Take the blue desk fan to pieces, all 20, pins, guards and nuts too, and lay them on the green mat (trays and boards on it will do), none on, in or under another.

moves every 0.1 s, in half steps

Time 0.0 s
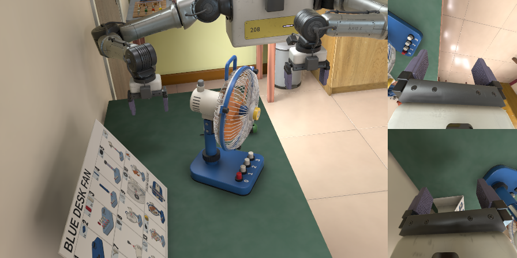C535 R450665519500600500600500509094e410629589 L571648511500600500600500509094e649614530

hold
L500498500
L500494500
R500502500e501494502 L500490500e500490500
Re501488502 L500484500e500482500
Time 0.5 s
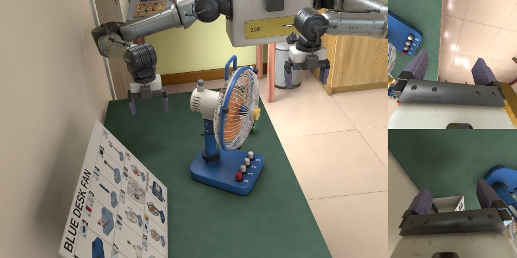C535 R450665519500600500600500509094e410629589 L571647511500600500600500509094e649613530

Re501484502 L500480500e500478500
Re501484502 L500476500e500476500
Re502482503 L500470500e500470500
Re504480502 L500466500e500466500
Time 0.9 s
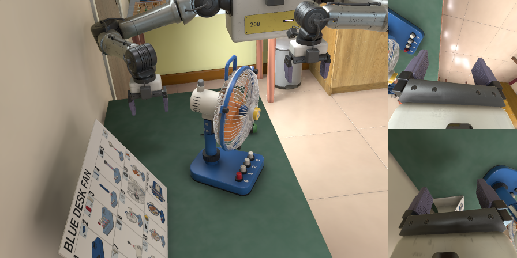C535 R450666519500600500600500509094e410625590 L571642512500600500600500509094e649608530

Re504478502 L500464500e500462500
Re504478502 L500460500e500460500
Re505480504 L500458500e500458500
Re505480504 L500456500e500456500
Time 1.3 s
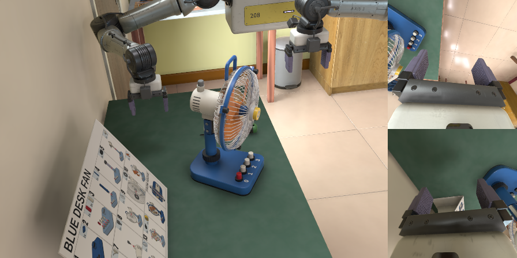C535 R450666519500600500600500509094e411621591 L571633512500600500600500509094e649599530

Re505480504 L500456500e500456500
Re506480503 L500456500e500458500
Re506478503 L500454500e500456500
Re506478503 L500456500e500456500
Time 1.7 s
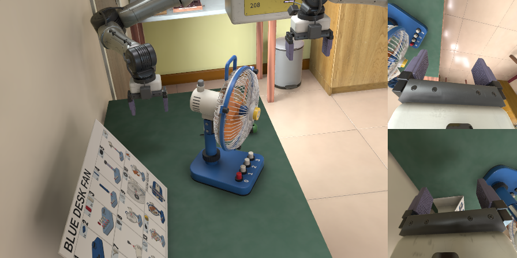C535 R450666519500600500600500509094e413616591 L571624512500600500600500509094e649590530

Re506480503 L500458500e500456500
Re508482502 L500460500e500458500
Re508482502 L500462500e500460500
Re508482502 L500466500e500464500
